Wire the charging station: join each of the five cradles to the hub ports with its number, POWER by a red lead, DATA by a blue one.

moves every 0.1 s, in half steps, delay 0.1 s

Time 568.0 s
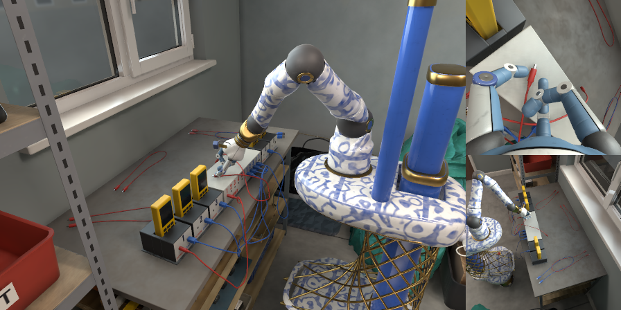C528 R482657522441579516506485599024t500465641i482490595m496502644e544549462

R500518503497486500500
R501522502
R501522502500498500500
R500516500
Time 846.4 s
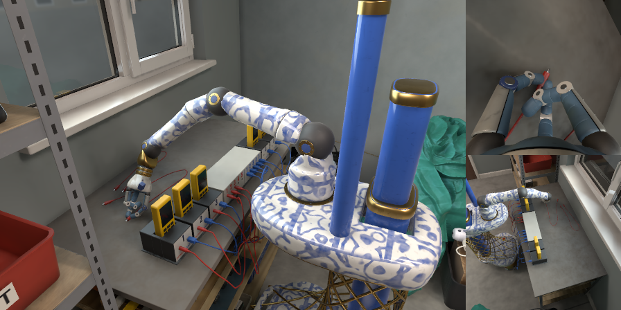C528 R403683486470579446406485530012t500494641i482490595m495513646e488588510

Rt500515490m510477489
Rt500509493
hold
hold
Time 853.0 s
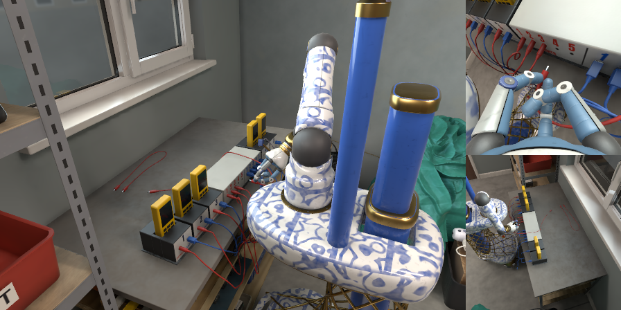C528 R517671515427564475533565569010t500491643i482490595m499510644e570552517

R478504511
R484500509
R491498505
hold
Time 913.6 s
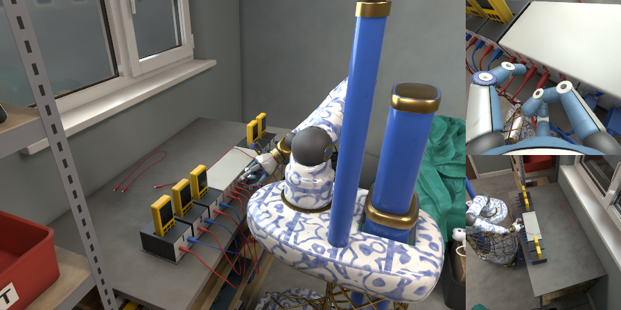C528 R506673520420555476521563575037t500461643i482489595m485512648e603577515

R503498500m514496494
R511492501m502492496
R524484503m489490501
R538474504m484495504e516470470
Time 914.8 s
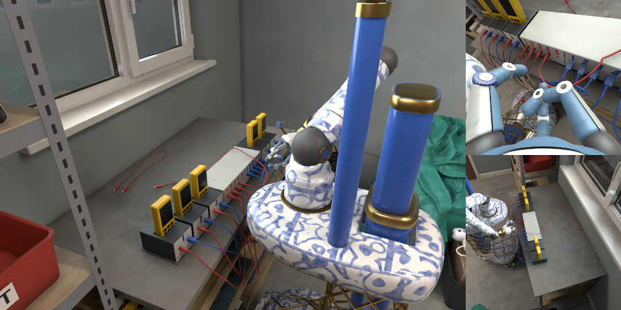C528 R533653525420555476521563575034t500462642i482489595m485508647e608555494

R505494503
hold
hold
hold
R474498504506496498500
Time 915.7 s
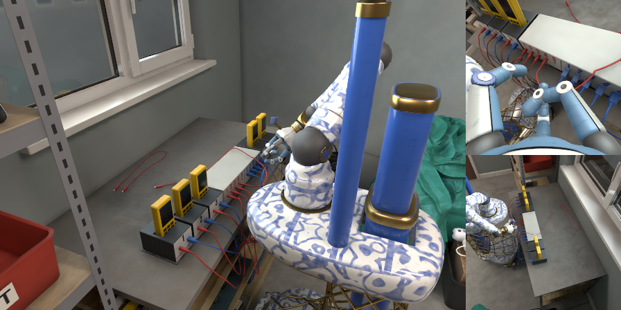C528 R521651528425561475518555581034t500462641i482489595m485509647e598552501

R378492518525482492500e428490546
R377494516525482492500e423492545
R374496516525482492500e413492543
R374500516526484493500e408494540
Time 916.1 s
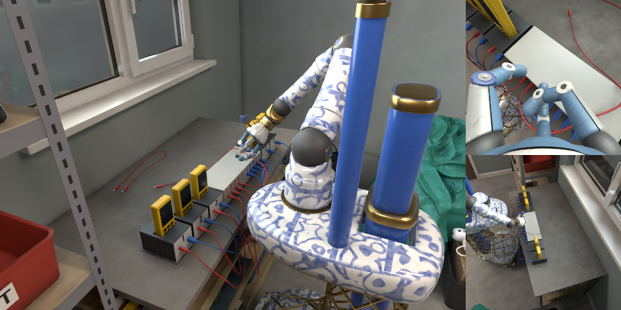C528 R495650532433571476509539592034t500462641i482489595m485509647e580550511

R375502518527484495500
R377508516529484496500
R377518516530482498500
R380528516528482499500
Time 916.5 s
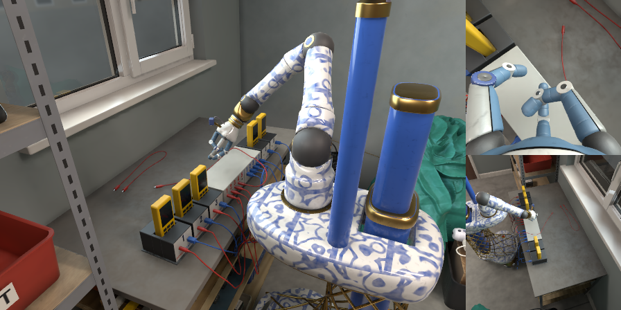C528 R468651536439577482497520598034t500462641i482489595m485509647e558551518

R383538514527484501500
R387548513528484502500
R391552512527486503500
R408548510521488503500
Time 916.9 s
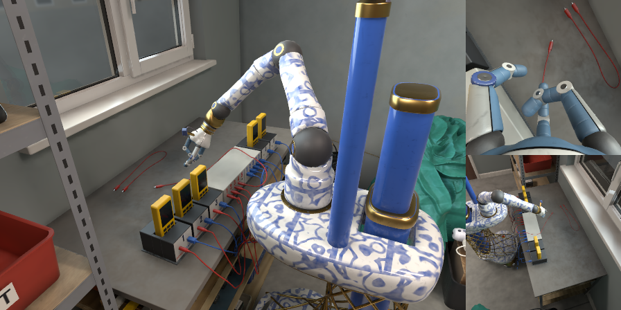C528 R443660539440580489483500599034t500462641i482489595m485509647e535559523

R430540507518490503500
R451530508515492503500
R466522506510496502500
R481512503506498500500
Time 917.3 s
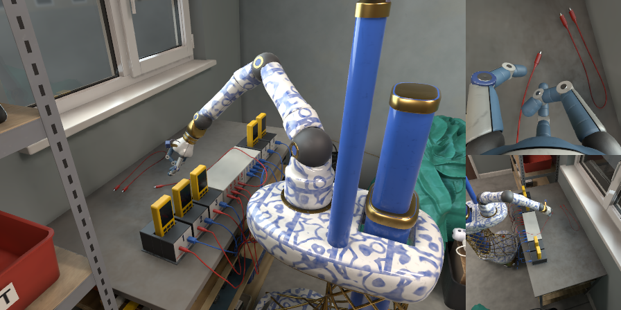C528 R429668540440579494476489596034t500462641i482489595m485509647e524566524

hold
hold
hold
hold
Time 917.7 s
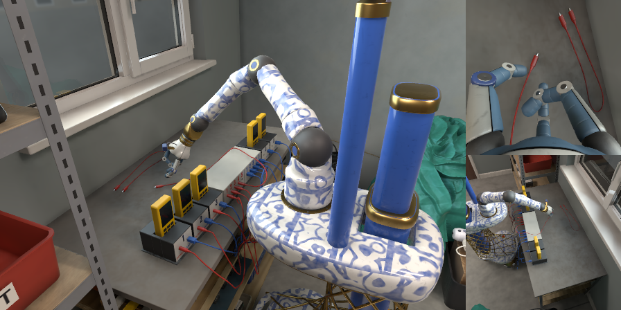C528 R427669541440579495475487596034t500462641i482489595m485509647e523567524

Rm509494499
Rm511494498
hold
Rm505497498
hold
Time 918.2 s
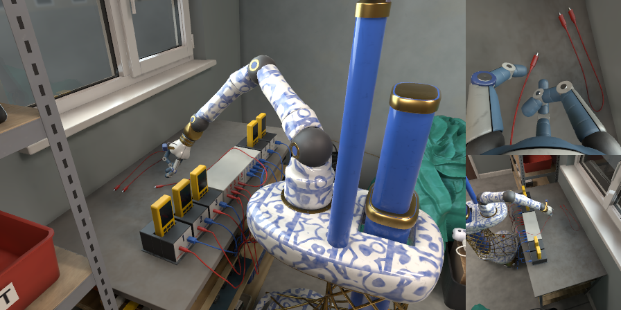C528 R427669541440579495475487596027t500462641i482489595m495503645e523567524

hold
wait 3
R486514496500498500500
R471528491500494500500
R462536490500494500500
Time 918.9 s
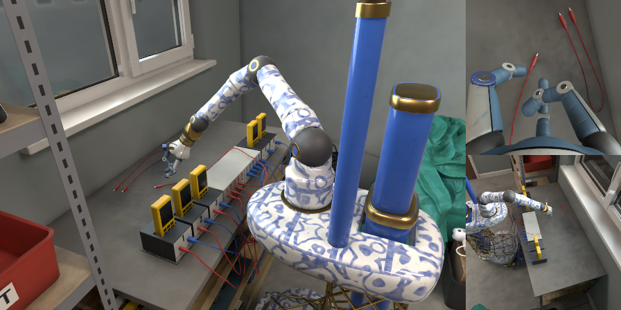C528 R425671540440580494474487596026t500462641i482489595m496502644e521570524

R464538489501494502500
R475536492501494502500
R487530498
R496524498
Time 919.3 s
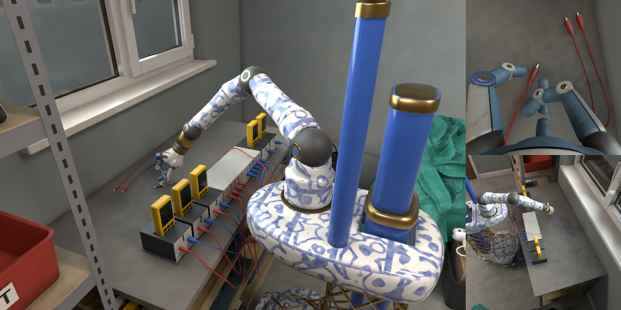C528 R419679538440579491470487594026t500462641i482489595m496502644e515578525

R499518498
R500512500
R502508499
R502504499
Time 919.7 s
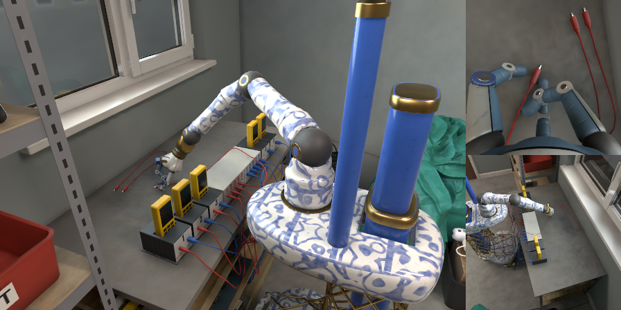C528 R418682538440579492470487594026t500462641i482489595m496502644e515580526

Rt500501500
Rt500502498
hold
Rt500499500
Rt500517499
Rt500514504
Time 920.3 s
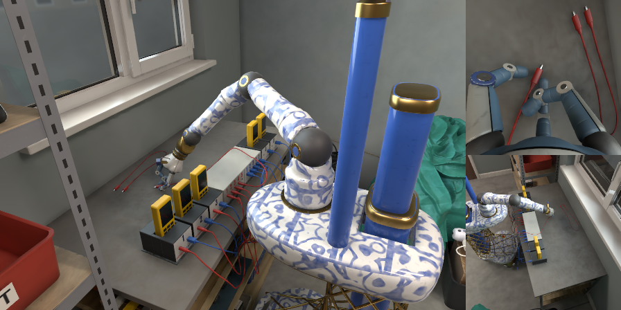C528 R418683538440579492470487594025t500464640i482489595m496502644e515580526

Rt500514503
Rt500516501
Rt500519497
Rt500523492
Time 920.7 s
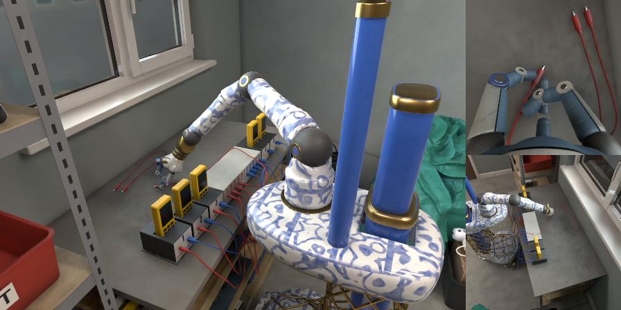C528 R418683538440579492470487594014t500483644i482489595m496505645e515580526

Rt500525487m502492497
Rt500524486m503484494
Rt500521487m507479491
Rt500517489m510477489
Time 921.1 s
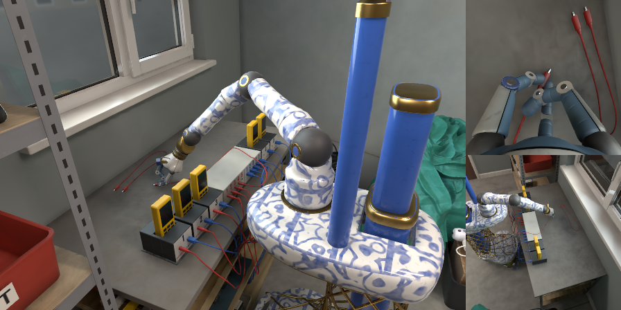C528 R419683538440579492470487594011t500495642i482489595m494514647e515580526

hold
hold
hold
hold
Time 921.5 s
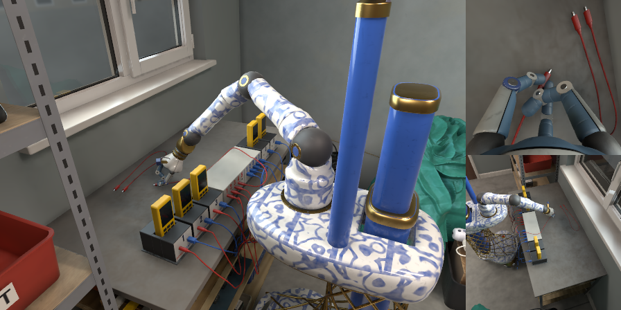C528 R419683538440579492470487594011t500495643i482489595m495514647e515580526

hold
hold
R504480502
R510460502
R513446502
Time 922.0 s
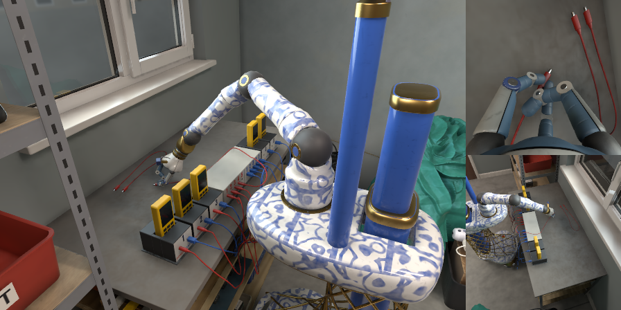C528 R419680538440579492470487594011t500495643i482489595m495514647e516577525

R513444502
R511452501
R508466501
R504482502
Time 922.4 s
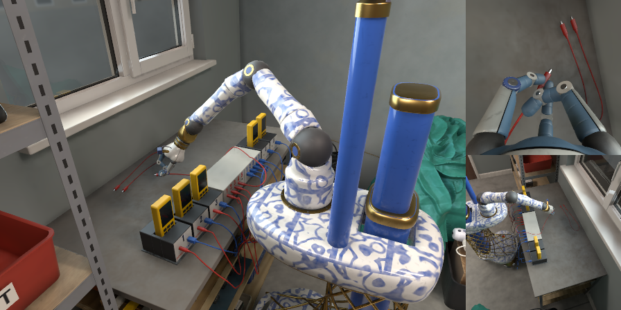C528 R422669538440579492470487594011t500495643i482489595m495514647e520569523

R501494502
hold
hold
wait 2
R512476495500502500500
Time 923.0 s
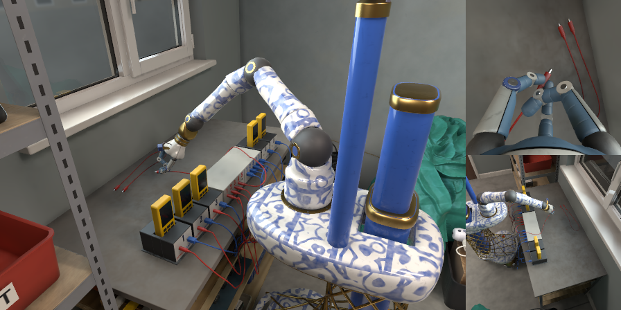C528 R422668539440579492470487594011t500495643i482489595m495514647e520568523

R525448489500506500500
R538420483497508500500
R544402478497508500500
R553392478499510498500
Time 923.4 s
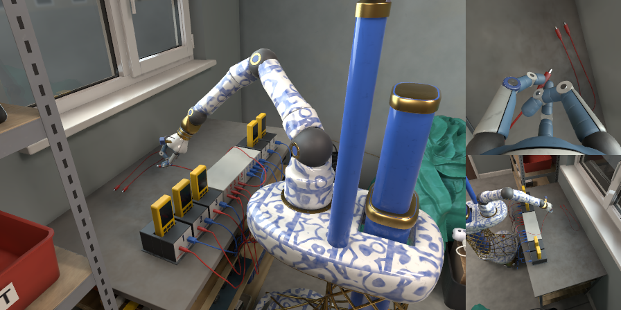C528 R428655536439579494474488596011t500495643i482489595m495514647e528554517

R556386479498512501500
R558384479500512503500e575420433
R561384482500512503500e576428426
R564384485501512507500e576436416
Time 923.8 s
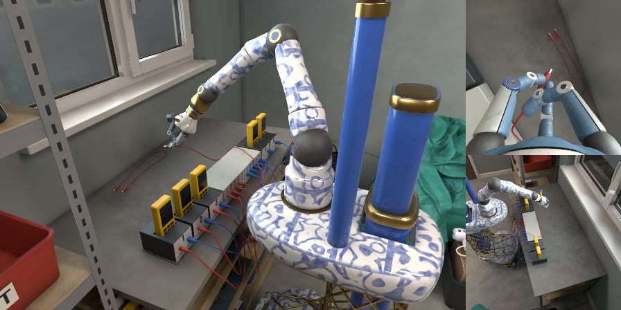C528 R441630532438578500484487598011t500495643i482489595m495514647e544535501

R566386491501510510500e574444408
R572390498499510508500e563452398
R576394506501512507500e537456381
R577406516500512506500e484460361
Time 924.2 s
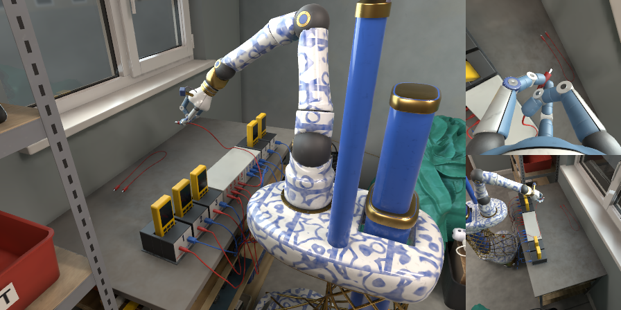C528 R456606530434575507494485599011t500495643i482489595m495514647e556524478

R575424523498510504500e409474351
R576430533500510506500e397494383
R583426542502510506500e437504436
R596424550501510507500e482502479
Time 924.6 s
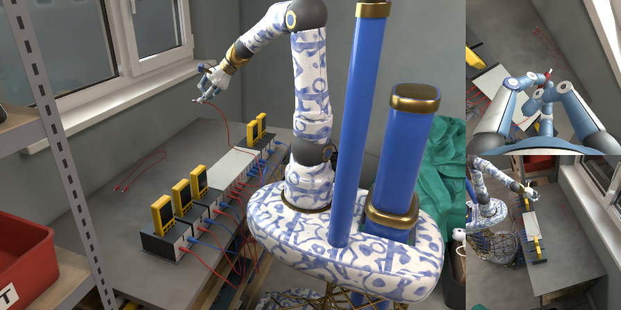C528 R473590536432572514503485599011t500495643i482489595m495514647e539521453

R601432559500512506500
R600442561501512504500
R603448567501512504500
R604460572501514504500
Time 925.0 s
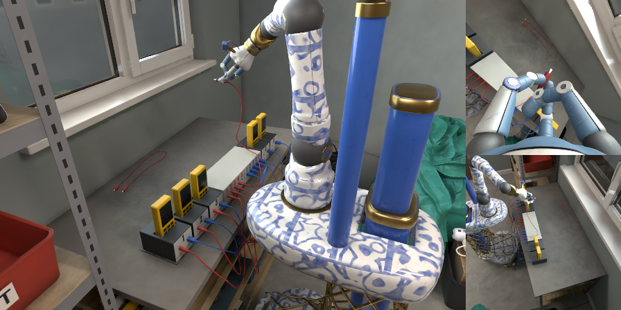C528 R494576548431570520513484598011t500495643i482489595m495514647e544520457

R605474576501514504500
R603486577501514504500
R600498580501514504500e585514559
R597508583501514504500e588522559
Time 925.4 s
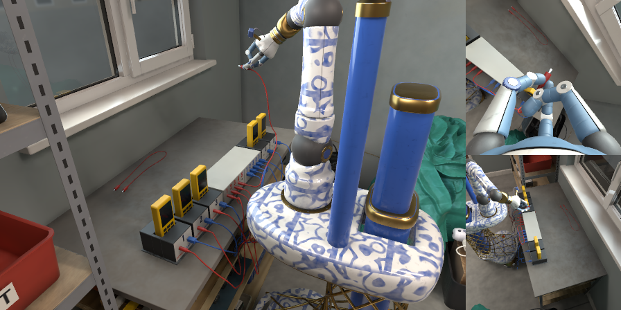C528 R517571565431567527523485596011t500495643i482489595m495514647e561522469

R599514584501514504500
R596520584500514503500
R594524585500516503500
R591526585501516502500
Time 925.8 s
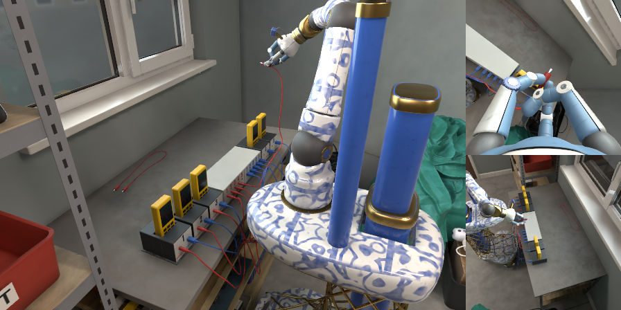C528 R538574583432565533533486594011t500495643i482489595m495514647e577530483

R591530585501514502500
R590534583500514503500
R590540583500514503500
R588546580498514504500
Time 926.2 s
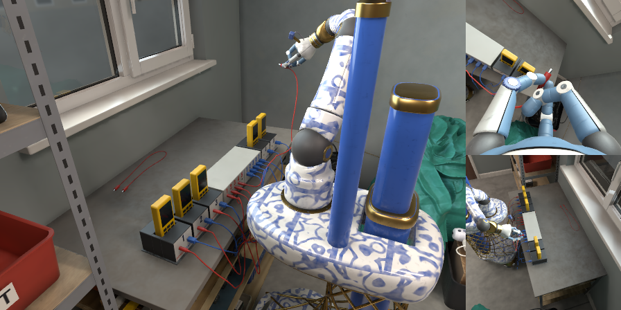C528 R559581602434564540542488590011t500495643i482489595m495514647e588543499

R585552577495514504500
R575570562491510502500
R556594541485506505500
R526608506478500505500
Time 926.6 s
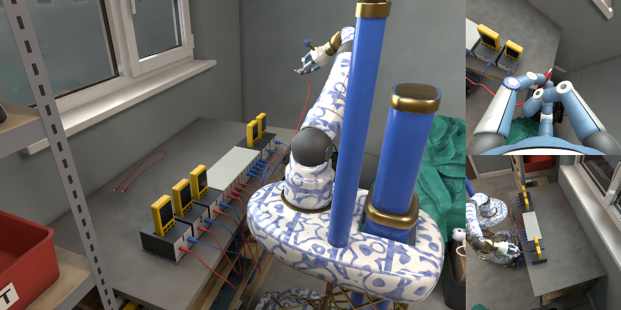C528 R576595616436565541549494587011t500495643i482489595m495514647e593563515

R493612474472494501500e513538515
R468606451467492499500e508510501
R459602440466490497500
R454598434466488497500
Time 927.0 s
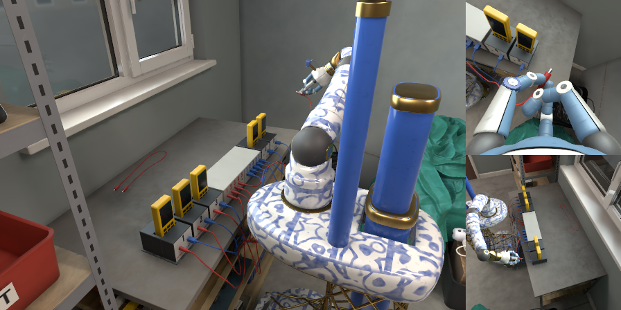C528 R574620609433571523546514588011t500495643i482489595m495514647e594568517

R451594431467488499500
R449592431470490505500
R449592431471490509500
R447592429472490511500
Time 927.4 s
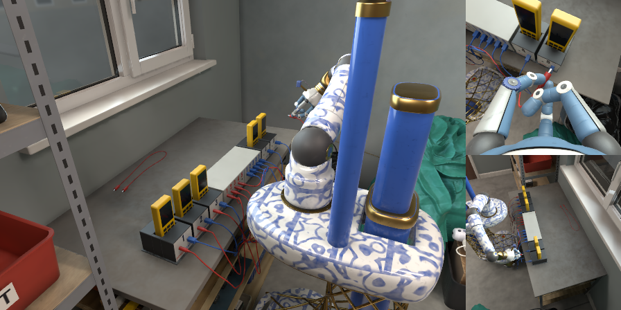C528 R563641594431572501538535585011t500495643i482489595m495514647e594570518

R446592428474490512500
R449588431476490512500
R454584437476492512500
R462570446479492510500
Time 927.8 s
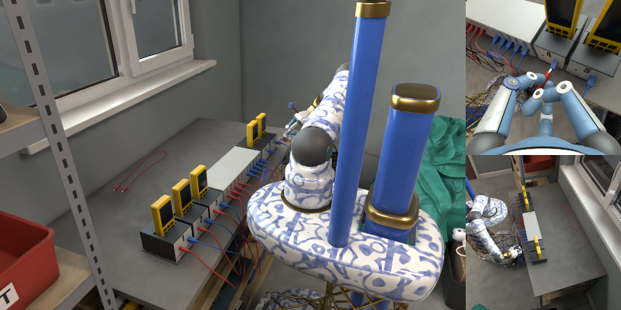C528 R552661578425564483528554579011t500495643i482489595m495514647e595578522

R469552458484494506500
R473534478491496502500
R475520498
R478508508500500500500
